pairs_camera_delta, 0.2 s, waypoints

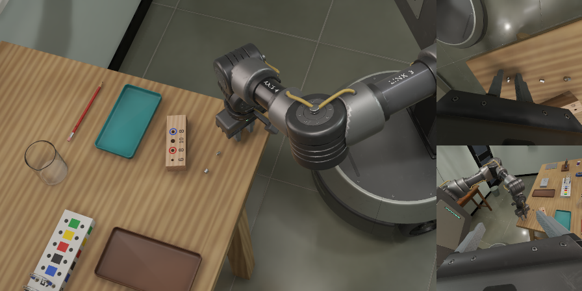R 10 -488 1318, 23 97 -5, -97 24 7, 110. L 57 -32 1533, 6 40 92, -79 58 -20, 25. Camera 1378, -10 -44 -89

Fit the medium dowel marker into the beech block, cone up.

R: position x=+1 y=+0 z=+0 | L: position x=+0 y=+1 z=+3 rotation rx=+0.2 ry=-0.1 rz=+0.0
